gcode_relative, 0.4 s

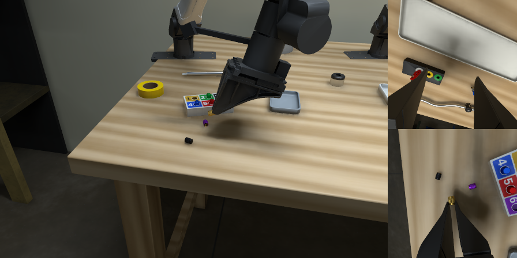R 504 -211 59, 14 -29 -95, -99 -1 -14, 9. L 399 296 112, 7 -5 -100, 2 100 -5, 75. Camera 1003 -233 331, -84 -4 -54, -3 100 -1

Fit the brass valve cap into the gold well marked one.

T1 G91 G1 X-16.9 Y-8.3 Z11.3 A11.9 B-3.7 C-9.3 S5.9
